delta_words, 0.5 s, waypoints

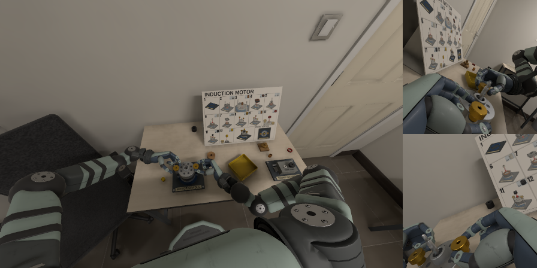R -18 550 262, -97 22 12, 12 1 99, 11, tips 14 22 104, 16 53 105, 5 37 53, -8 36 47. L -115 547 256, 69 21 -69, -71 0 -71, 22, tips 13 -16 104, 12 -63 105, 5 -37 62, -8 -34 55. Base. Head -16 51. Camera 648, 0 78 63, 100 0 0

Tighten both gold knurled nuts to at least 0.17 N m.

R left 1 down 1 tipaway 0 close 11t502526490i502477489m500500500r500500500 L right 1 near 5 ccw 27 open 1t500500500i500500500m500500500r500500500 B500500500
